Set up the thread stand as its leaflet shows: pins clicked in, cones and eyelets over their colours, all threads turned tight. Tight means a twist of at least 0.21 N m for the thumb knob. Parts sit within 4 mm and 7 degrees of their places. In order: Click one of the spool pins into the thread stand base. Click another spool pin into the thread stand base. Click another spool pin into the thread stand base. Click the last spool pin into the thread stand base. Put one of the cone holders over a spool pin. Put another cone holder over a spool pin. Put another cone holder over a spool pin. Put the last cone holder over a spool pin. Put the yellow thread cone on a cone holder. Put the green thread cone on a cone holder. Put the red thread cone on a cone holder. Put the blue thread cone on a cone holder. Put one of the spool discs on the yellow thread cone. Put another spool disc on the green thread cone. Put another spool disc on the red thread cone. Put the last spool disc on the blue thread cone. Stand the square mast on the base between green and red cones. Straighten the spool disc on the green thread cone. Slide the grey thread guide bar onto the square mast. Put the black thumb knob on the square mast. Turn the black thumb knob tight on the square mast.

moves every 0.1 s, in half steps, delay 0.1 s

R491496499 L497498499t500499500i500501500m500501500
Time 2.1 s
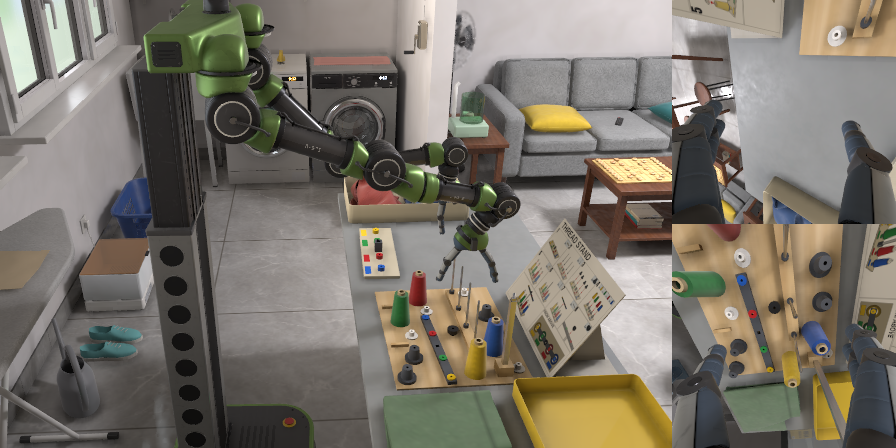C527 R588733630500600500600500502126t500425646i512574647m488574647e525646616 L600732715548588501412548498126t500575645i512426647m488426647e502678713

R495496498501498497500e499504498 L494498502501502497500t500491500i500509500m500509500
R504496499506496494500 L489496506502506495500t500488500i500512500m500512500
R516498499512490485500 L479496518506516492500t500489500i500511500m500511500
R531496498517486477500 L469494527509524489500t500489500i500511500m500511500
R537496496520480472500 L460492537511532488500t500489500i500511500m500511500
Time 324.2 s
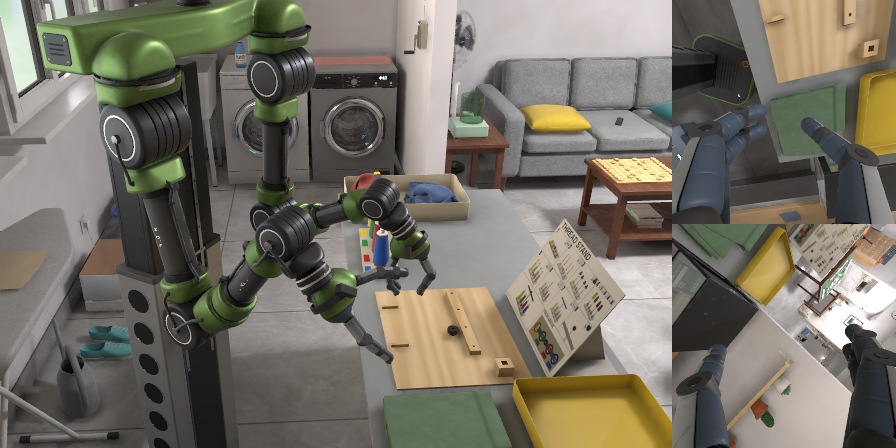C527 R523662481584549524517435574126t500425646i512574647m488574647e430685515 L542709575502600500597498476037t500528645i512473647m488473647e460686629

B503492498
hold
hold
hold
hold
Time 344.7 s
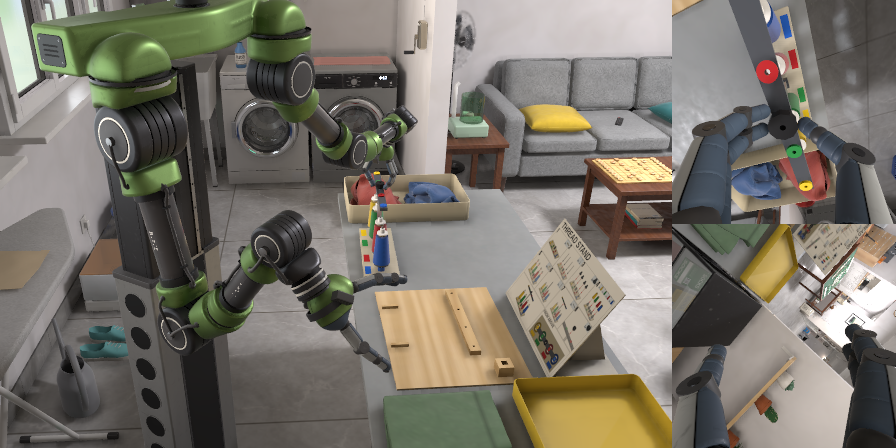C527 R522661477584550523518435574126t500425646i512574647m488574647e429685511 L536717754501600500403501526030t500524645i512477646m488476647e506656677

L495496498t500501500
hold
hold
hold
hold
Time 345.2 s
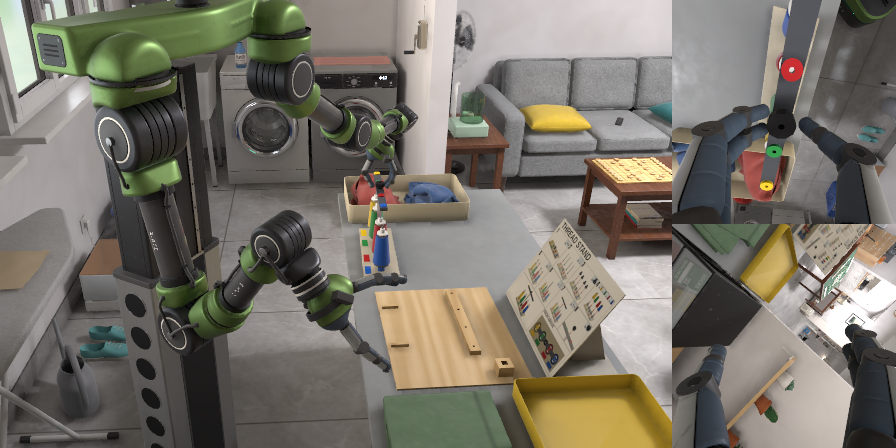C527 R522661477584550523518435574126t500425646i512574647m488574647e429685510 L536717754500600500401500487032t500525645i512476647m488476647e508647683

hold
L498498501
L498500501
hold
hold
hold
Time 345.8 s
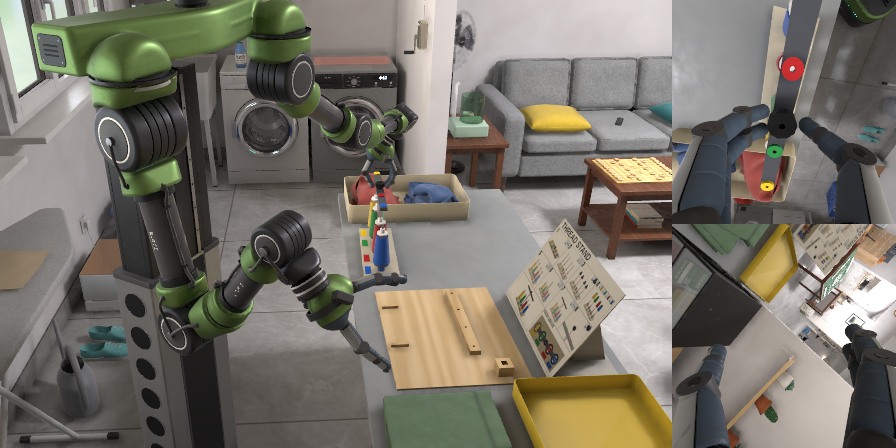C527 R522661477584550523518435574126t500425646i512574647m488574647e429685510 L536717754500600500401500488032t500525645i512476647m488476647e508647683

Lt500496500i500504500m500504500
L497498499500502500500i500505500m500505500
L497498499500504500500t500499500i500501500m500501500
L497498499500512500500t500496499i500503499m500503499
L497498499499548498500t500491497i500506498m500506498
L497498499499588498500t500487496i500510497m500510497
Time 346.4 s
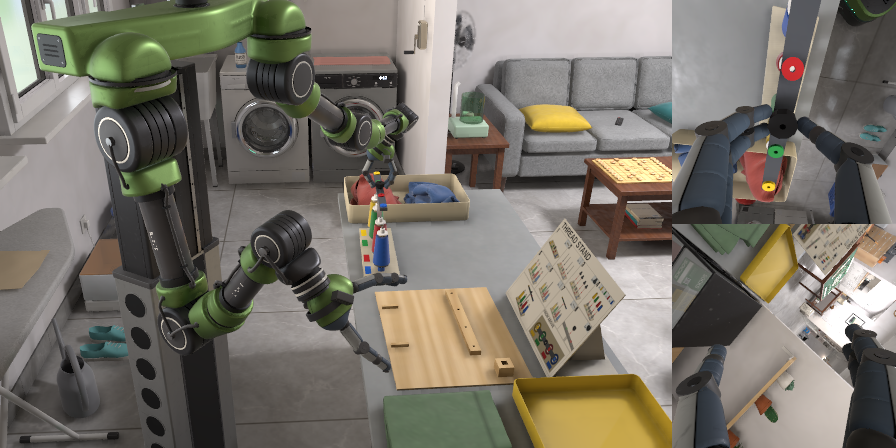C527 R522661477584550523518435574126t500425646i512574647m488574647e429685510 L536717754500600500400500490026t500522645i512479646m488479646e508647683

L497498499500616500500t500489496
L497496499503628501500i500510497m500510497
L496496499503630501500
L496496499500630500500
L496496499500630500500
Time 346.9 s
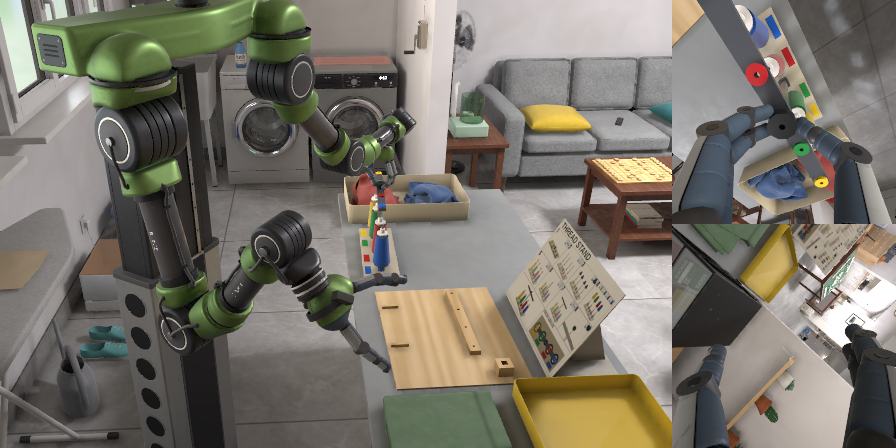C527 R522661477584550523518435574126t500425646i512574647m488574647e429685510 L537717754500600500423501564022t500520644i512480646m488480646e502663670

L496498501502630499500
L497498499502630499500
L497496499502624499500
L498496501502588499500
L496496501
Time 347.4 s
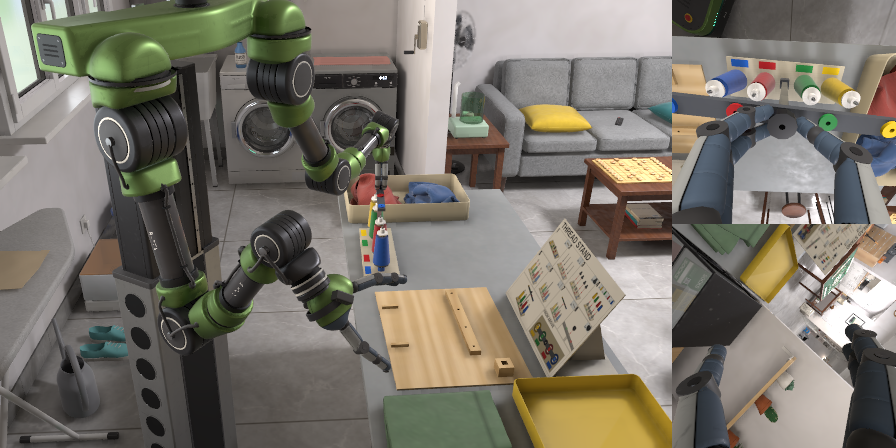C527 R521661477584550523518435574126t500425646i512574647m488574647e429685510 L537717754500600499500501600022t500520644i512480646m488480646e493672662

hold
hold
hold
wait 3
L495494498
hold
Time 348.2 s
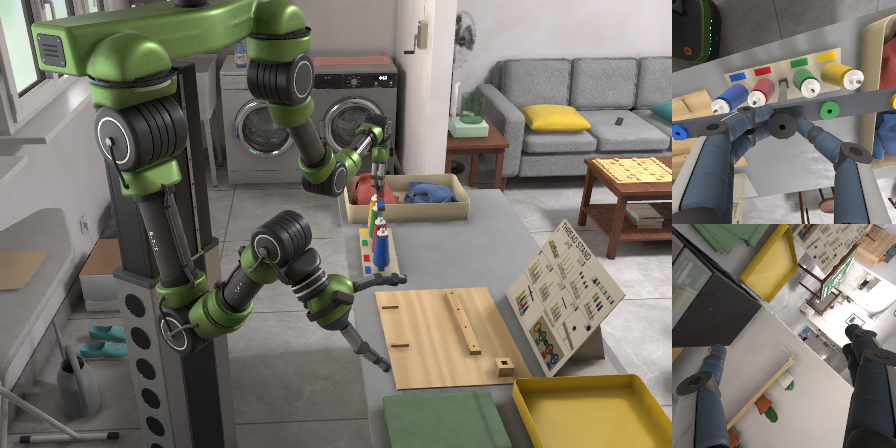C527 R522661477584550523518435574126t500425646i512574647m488574647e429685510 L536717754500600500528500596022t500520644i512481646m488480646e491673662

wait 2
Lt500495499i500505499m500505499
L497496499500492500500t500501500i500501500m500501500
L496496499500454500500t500501500i500499500m500499500
L496496499500412500500t500502500i500497500m500497500
L497496499500382500500
L497498499500372500500
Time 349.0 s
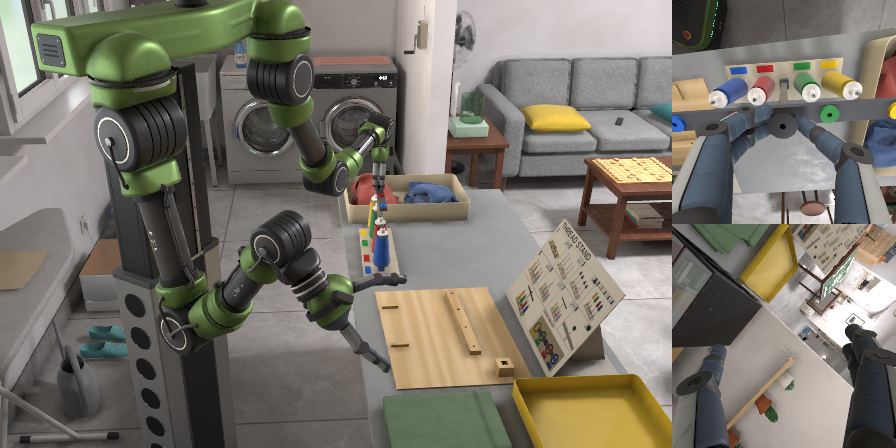C527 R521661477584550523518435574126t500425646i512574647m488574647e429685510 L536717754500600499506501600026t500522645i512479646m488479646e493672662

L497498499503370501500
L496498499503368501500
L496498499501368502500t500501500i500499500m500499500
L496498499500368500500
L496496499500368500500t500501500
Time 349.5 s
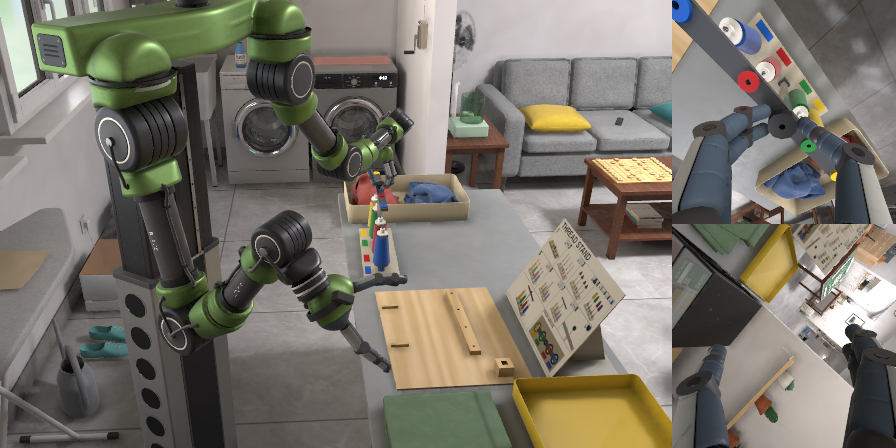C527 R522661477584550523518435574126t500425646i512574647m488574647e429685511 L536717754500600500421500561029t500523645i512477646m488477647e502663671

L495496498500376500500t500501500i500499500
L495494498499412503500t500501500
L495496498499454503500
hold
Lm500499500
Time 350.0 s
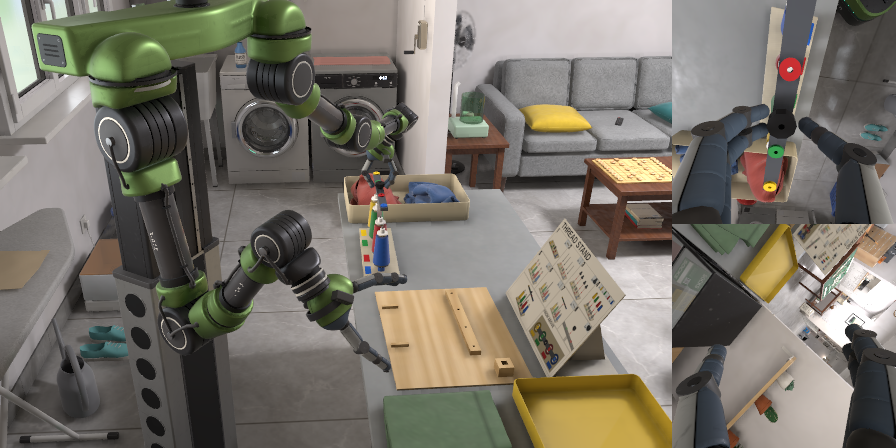C527 R522661477584550523518435574126t500425646i512574647m488574647e429685510 L536717754500600500401500489032t500525645i512476647m488476647e508647683

hold
hold
hold
L498498501t500501500
L498500501
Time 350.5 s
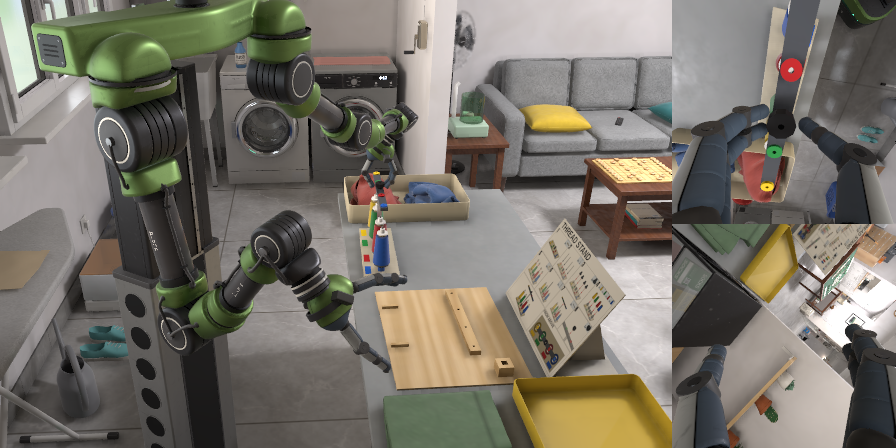C527 R522661477584550523518435574126t500425646i512574647m488574647e429685510 L536717754499600500401499487032t500525645i512476647m488475647e509646683

hold
hold
hold
Lt500497500i500504500m500504500
L497498499501502497500t500496500i500505500m500505500
L497498499501504497500t500496500m500505500
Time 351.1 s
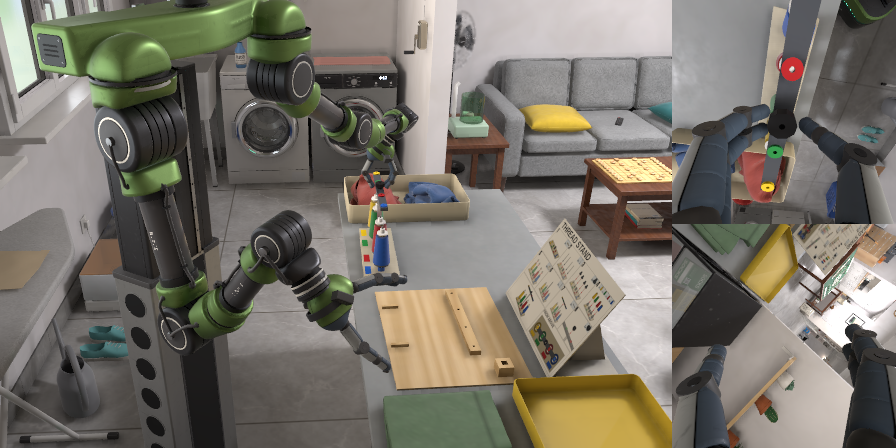C527 R522661477584550523518435574126t500425646i512574647m488574647e429685510 L536717754500600500401499487030t500524645i512477647m488477647e509646684

L497498499500514500500t500499500i500501500m500501500
L497498499500548500500t500495499i500504499m500504499
L497498499500588500500t500490496i500508497m500508497
L497498499500616500500t500488496i500510497m500510497
L496498499500628500500t500488496i500510497
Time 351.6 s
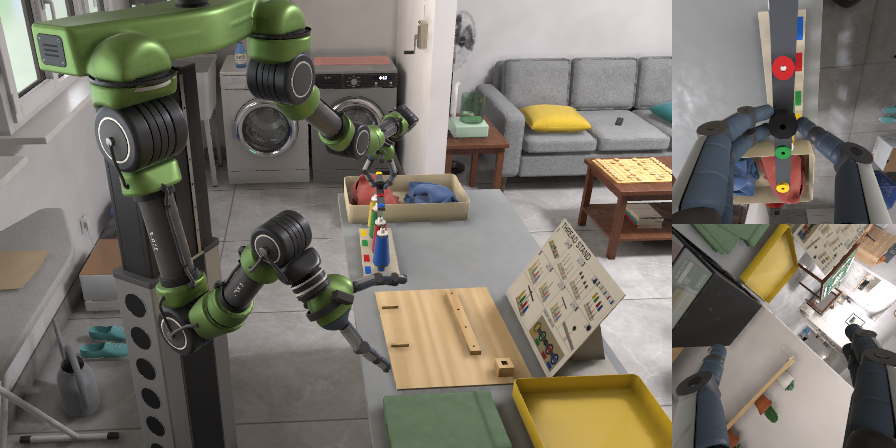C527 R522661477584550523518435574126t500425646i512574647m488574647e429685510 L536717754501600500402501521023t500521644i512481646m488480646e507652679

L496496499503630501500
L496496499502630499500m500509497
L496498499502630499500
L496498499502630499500
L497498499502630499500
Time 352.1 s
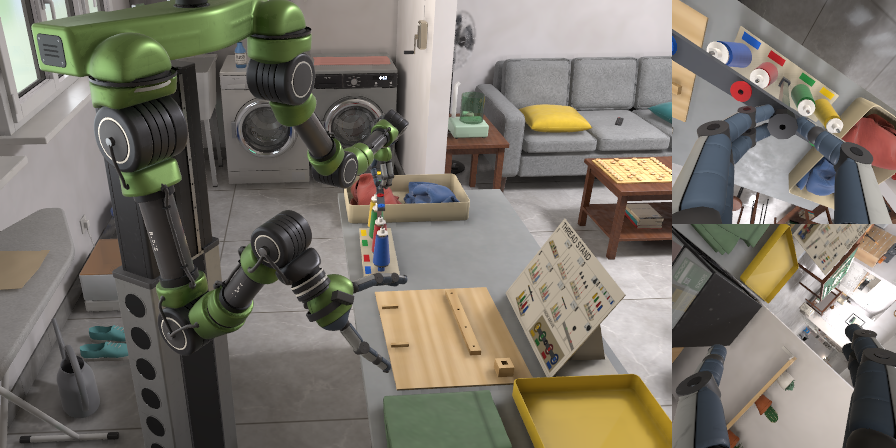C527 R522661477584550523518435574126t500425646i512574647m488574647e429685510 L536717754500600499462501593022t500520644i512481646m488481646e498668666

L498496501502624499500
L498496501502588499500
hold
L497496499502514499500
hold
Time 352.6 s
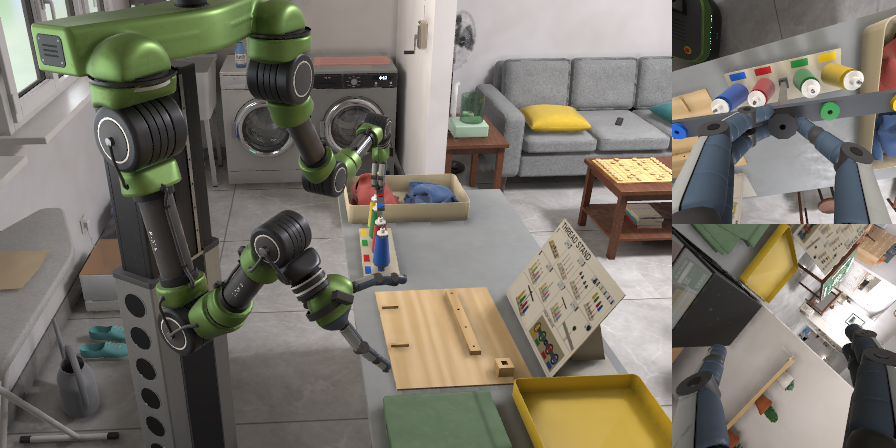C527 R521661477584550523518435574126t500425646i512574647m488574647e429685510 L537717754500600500528500596022t500520644i512481646m488481646e491673662

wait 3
L496496499
hold
L496494499
hold
hold
Lt500495499i500505499m500505499
L496496499500492500500t500500499i500501500m500501500
L495496498500454500500t500501500i500499500m500498500
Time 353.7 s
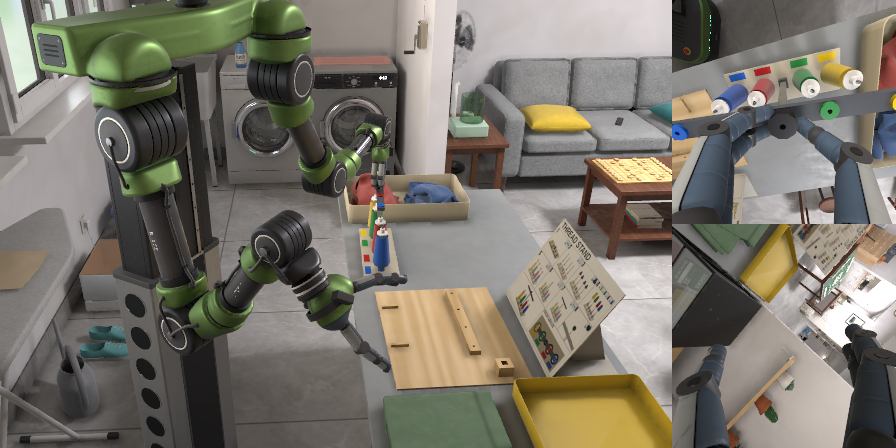C527 R522661477584550523518435574126t500425646i512574647m488574647e429685510 L537717754500600500529500596023t500521645i512481646m488481646e491673661

L497498497500412500500t500502500i500497500m500497500
L497496497500382500500
L497498499500372500500
L498498501500368500500
L496498501501368502500
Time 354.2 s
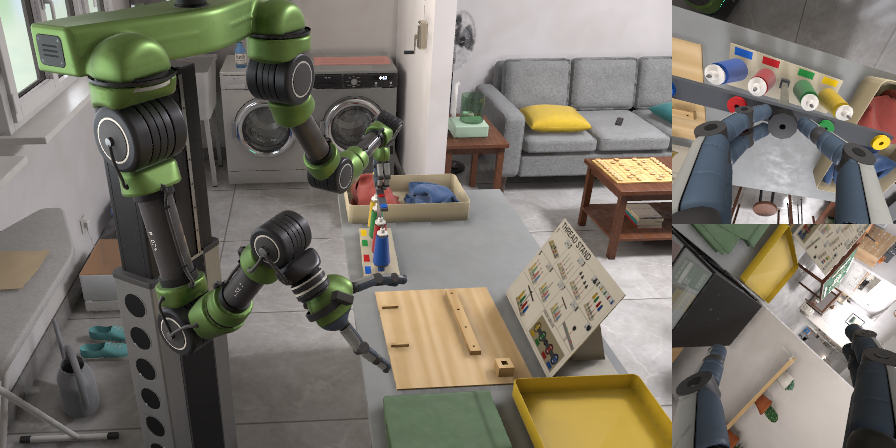C527 R522661477584550523518435574126t500425646i512574647m488574647e429685510 L536717754500600499469501595028t500523645i512478647m488478647e496669664

L496498499501368502500t500501500i500498500m500499500
L496496499501368502500
L495496498500368500500m500499500
L495496498500376500500t500501501m500499500
L495496498501412502500
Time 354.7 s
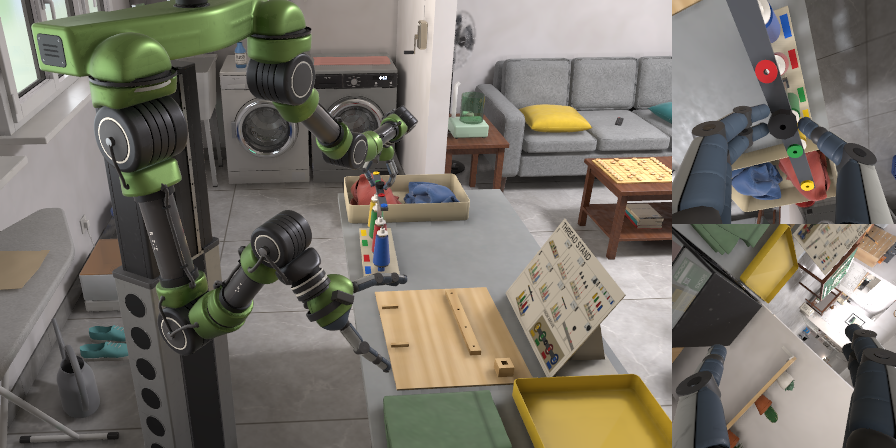C527 R522661477584550523518435574126t500425646i512574647m488574647e429685511 L536717754501600500403501526031t500524645i512476647m488477647e506655677

hold
hold
hold
hold
hold
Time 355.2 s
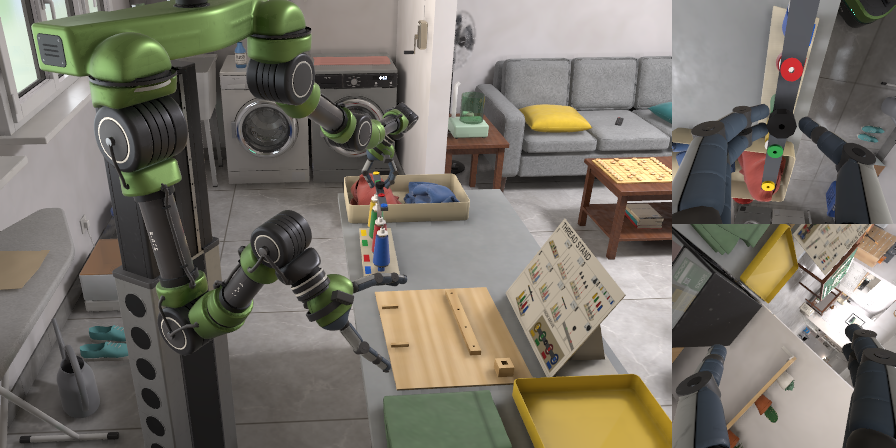C527 R522661477584550523518435574126t500425646i512574647m488574647e429685510 L536717754499600500401499488032t500525646i512476647m488476647e508647683

hold
hold
L498500501
hold
hold
hold
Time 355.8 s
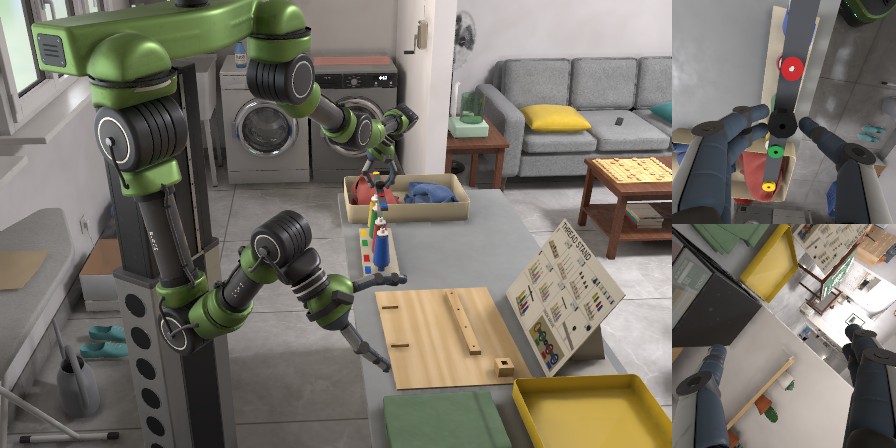C527 R522661477584550523518435574126t500425646i512574647m488574647e429685510 L536717754500600500401500488032t500525646i512476647m488476647e509646683

Lt500495500i500504500m500504500
L497498499499502498500t500497499i500502499m500502499
L497498499499504498500t500493498i500506499m500506499
L496498499500512500500t500498500i500501500m500501500
L496498499500548500500t500494498i500504499m500504499
L497498499500586500500t500490497i500507498m500508498
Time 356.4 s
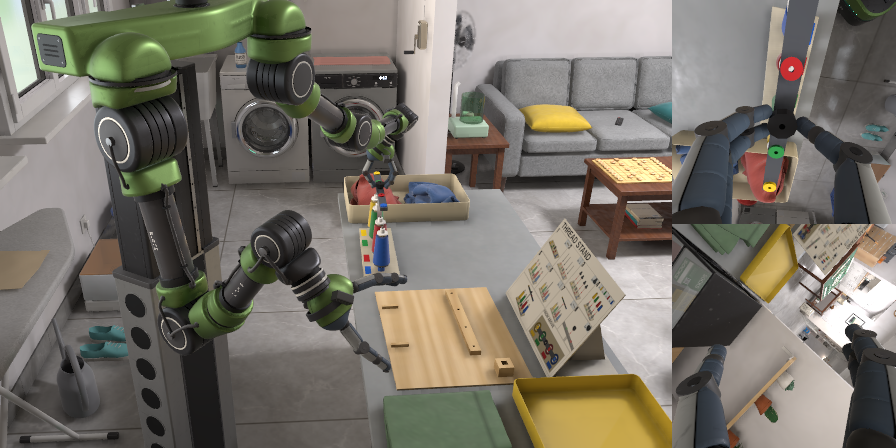C527 R522661477584550523518435574126t500425646i512574647m488574647e429685510 L536717754500600500400500492025t500521645i512479646m488479646e508647683

L497498497500616500500t500488495i500509497m500510497
L497498499500628500500t500489496
L496498499502630499500t500489496i500509497
L496496499502630499500
L496496499502630499500
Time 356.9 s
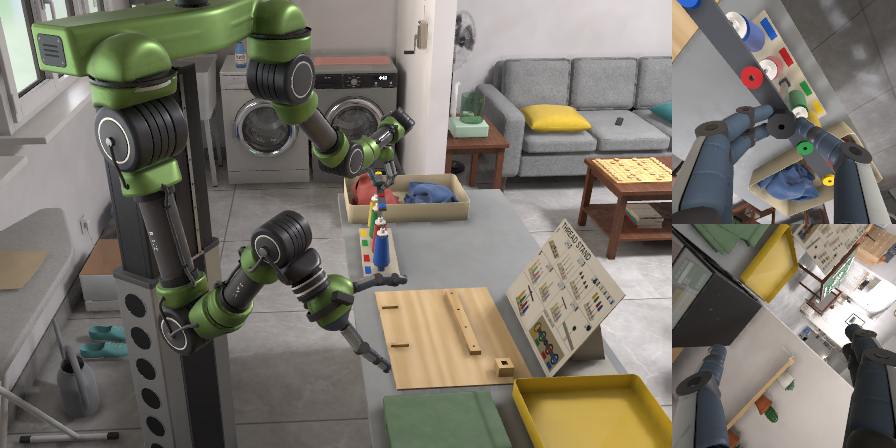C527 R522661477584550523518435574126t500425646i512574647m488574647e429685510 L537717754501600499430501571022t500519644i512480646m488480646e502662671

L497498499503632501500
L498498501502632499500
L498496501502624499500
L496496501502586499500
L496496501502544499500
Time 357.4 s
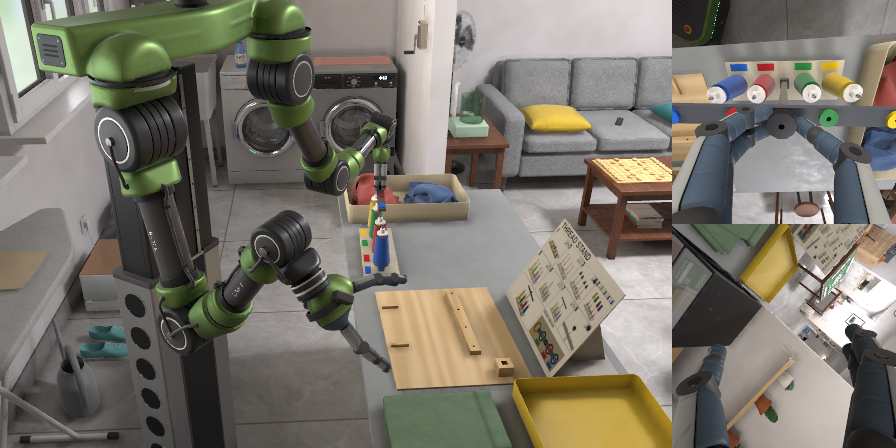C527 R522661477584550523518435574126t500425646i512574647m488574647e429685510 L537717754500600499518501598022t500519644i512480646m488480646e493672662

L496496499502514499500
hold
hold
Lt500492498i500507498m500507498
L497496499500490500500t500497499i500502499m500502499
L496498499500454500500t500501500i500499500m500499500
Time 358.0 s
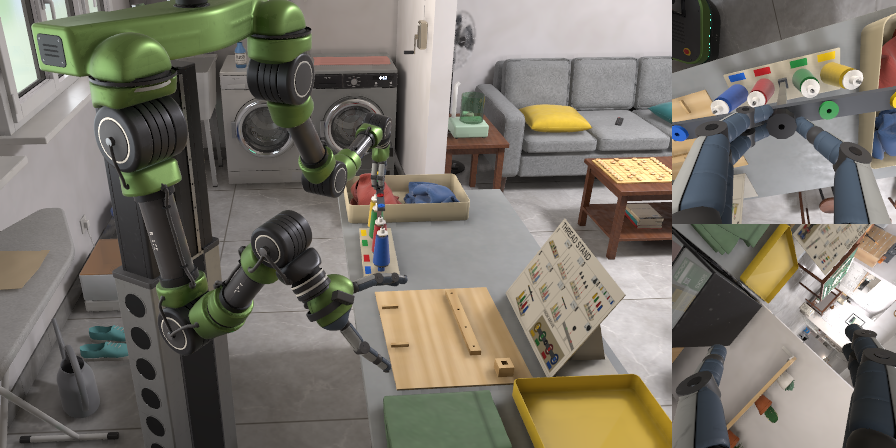C527 R522661477584550523518435574126t500425646i512574647m488574647e429685510 L537717754500600500529500596023t500520645i512480646m488480646e491673662

L497498499500412500500t500502500i500498500m500498500
L497498499500382500500t500502500i500498500m500498500
L497498499500372500500
L497498499500368500500i500499500
L496498499500368500500
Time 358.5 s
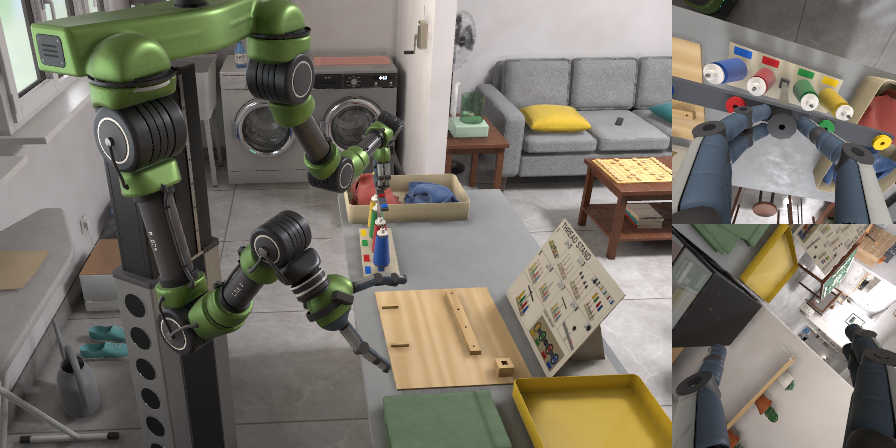C527 R522661477584550523518435574126t500425646i512574647m488574647e429685510 L536717754500600499469501595028t500523645i512477646m488477646e497669664

L496496499501368502500t500501500
L496496499501368502500
L496496499501368502500t500501500
L495496498501376502500t500501500i500499500m500499500
L495496498501412502500t500501500
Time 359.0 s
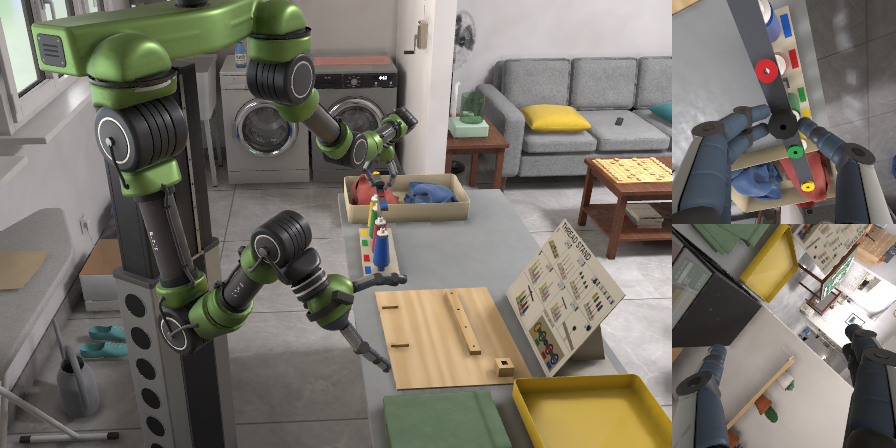C527 R522661477584550523518435574126t500425646i512574647m488574647e429685511 L536717754501600500403501526029t500524645i512477646m488477646e506655677

L495496498t500501500
hold
Lt500501500
hold
Lt500497500i500503500m500504500
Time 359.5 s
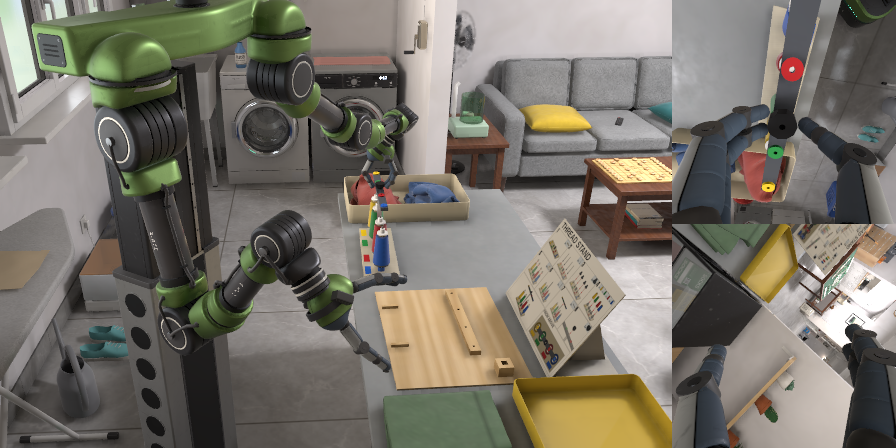C527 R522661477584550523518435574126t500425646i512574647m488574647e429685510 L536717754500600500401500488032t500525645i512476646m488476646e509647683

Li500504500
L497498499499502498500t500496500m500504500
L497498499499504498500t500499500i500501500m500501500
L497498499500512500500t500495498i500503499m500504498
L497498499500548500500t500494498i500504499m500505498
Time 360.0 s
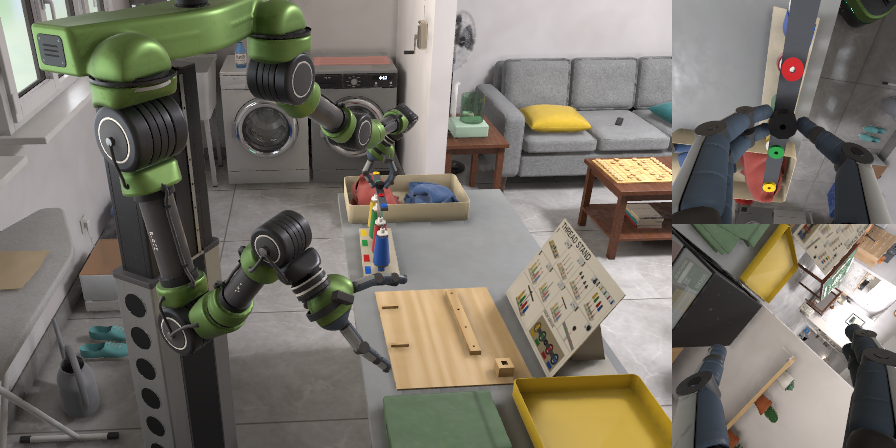C527 R522661477584550523518435574126t500425646i512574647m488574647e429685510 L536717754500600500401500489026t500522645i512479646m488479647e508647683

L498498501500588500500t500495499i500503499m500504499
L497498499500616500500t500495499i500504499m500505499
L496496499502628499500t500494498i500505499
L496498499502630499500t500492497i500506498m500506498
L496498499502630499500t500491497i500506498m500507498
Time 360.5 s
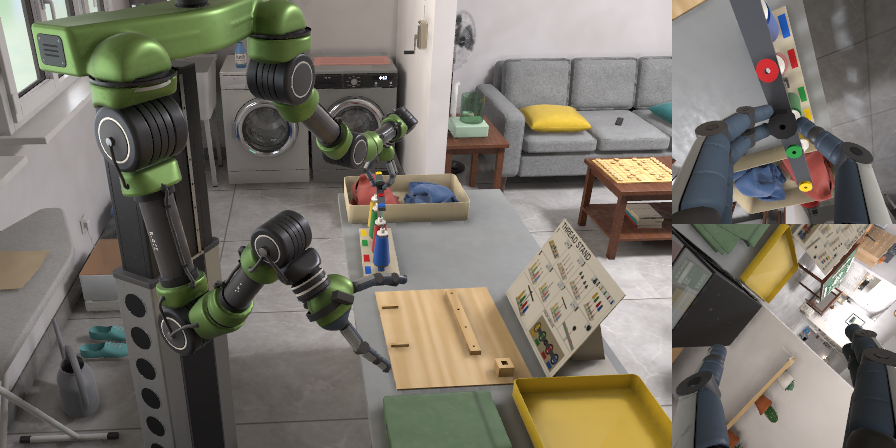C527 R522661477584550523518435574126t500425646i512574647m488574647e429685510 L536717754500600499412501548024t500521645i512480646m488480646e504659674

L496498499502630499500t500490497i500508498m500509498
L496498499502630499500t500494499i500504499m500506499
L497498499502630499500
L498496501503624501500t500493498i500505499m500506498
L498496501502588499500t500491497i500506498m500507497
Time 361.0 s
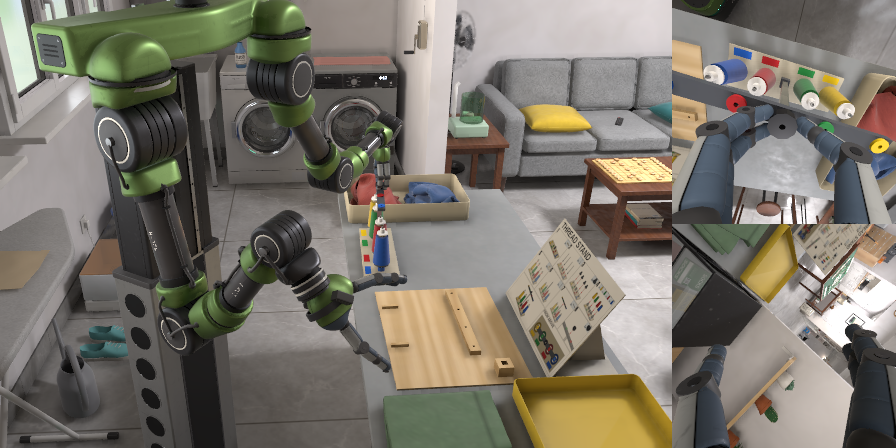C527 R521661477584550523518435574126t500425646i512574647m488574647e429685510 L536717754500600499490501600023t500521645i512480646m488480646e494671663

L496498501502546499500i500507497m500508497
Lt500490496
Lt500489496i500509497m500510497
Lt500491497i500507498m500508498
Lt500493498i500506499m500507498
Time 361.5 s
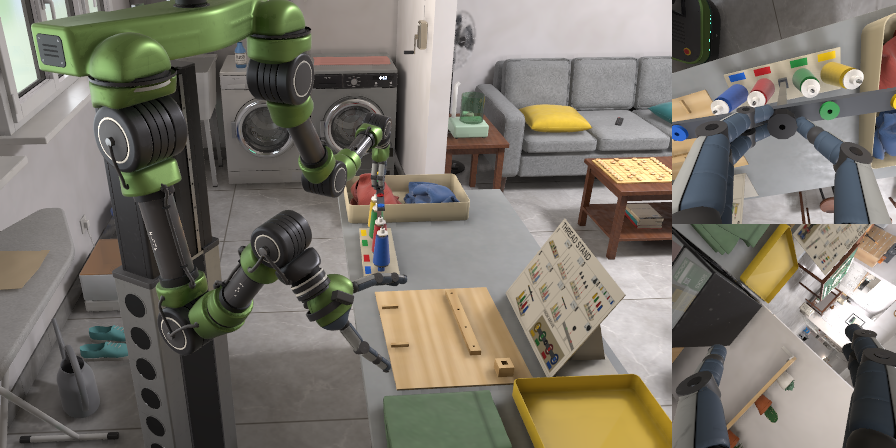C527 R522661477584550523518435574126t500425646i512574647m488574647e429685510 L537717754500600500529500596022t500520644i512480646m488480646e491673662

hold
hold
L495496498
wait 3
L497496499500498500500t500496499i500503499m500503499
L497496499500490500500t500499500i500501500m500501500
L497496499500454500500t500501500i500498500m500498500
L496498499500414500500t500503500i500497500m500497500
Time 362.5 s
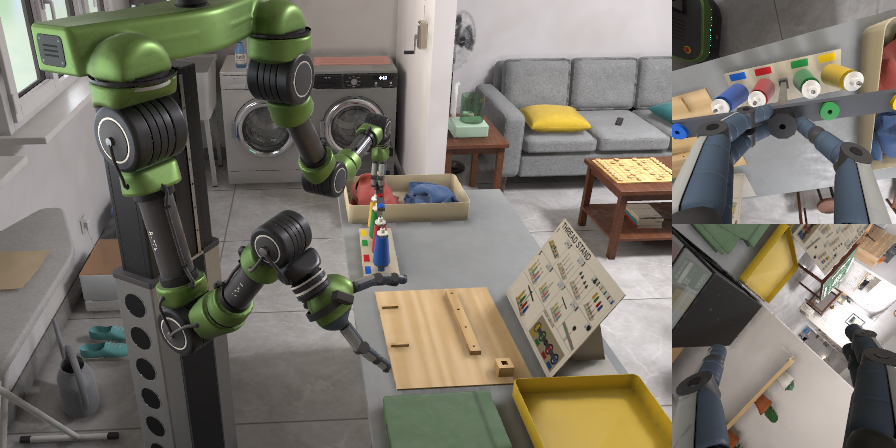C527 R522661477584550523518435574126t500425646i512574647m488574647e429685510 L536717754500600500525500597024t500521645i512480646m488479646e491673661

L497498499500384500500
L497498499500372500500
L497498499500368500500
L496498499501368502500i500499500
L496498499501368502500m500499500
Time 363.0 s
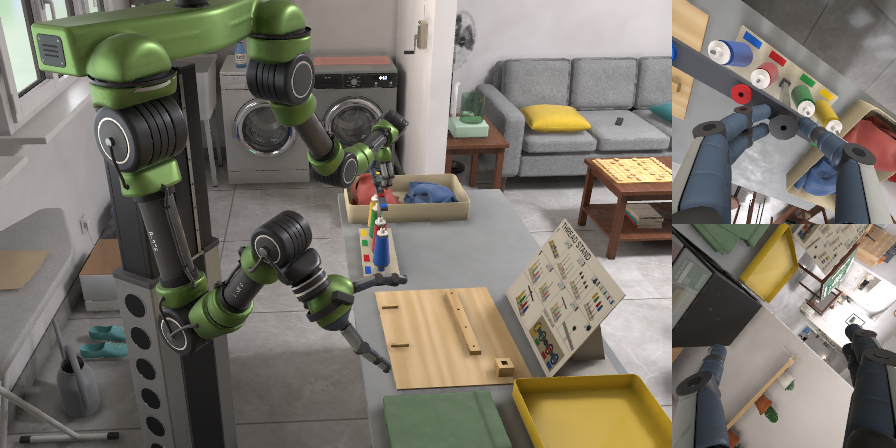C527 R522661477584550523518435574126t500425646i512574647m488574647e429685510 L536717754501600499443501582030t500524645i512477646m488477646e498668666

L496496499501368502500t500501500i500499500
L496496499501368502500
L496496499501376502500i500499500
L495494498501412502500
Lt500501500
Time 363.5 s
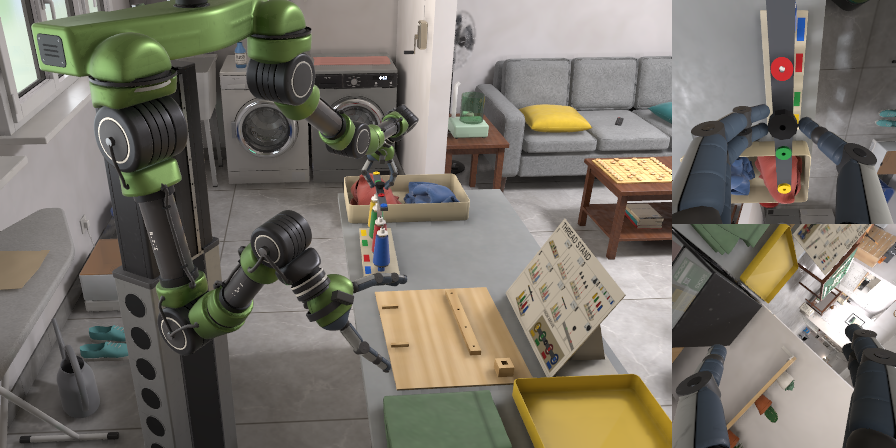C527 R522661477584550523518435574126t500425646i512574647m488574647e429685510 L536717754500600500400500499032t500525645i512476646m488476646e507651680

L495496498500486500500
hold
hold
Lt500497500i500504500m500504500
L498498501499502498500t500496500m500505500
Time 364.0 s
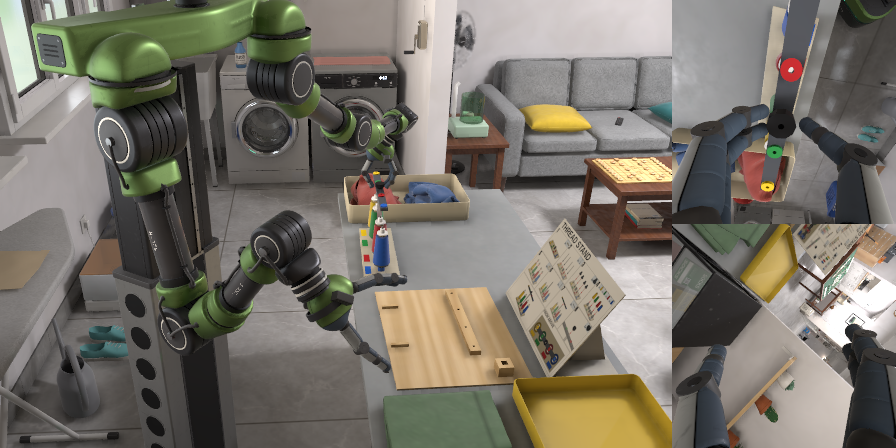C527 R522661477584550523518435574126t500425646i512574647m488574647e429685510 L536717754500600500401500488032t500526645i512476646m488476646e508647683

L498498501499504498500t500496500i500504500
L497498499500512500500t500499500i500501500m500501500
L497500499500548500500t500495499i500504499m500504499
L497500499500588500500t500494498m500505498
L497498499500618500500t500496499m500504499
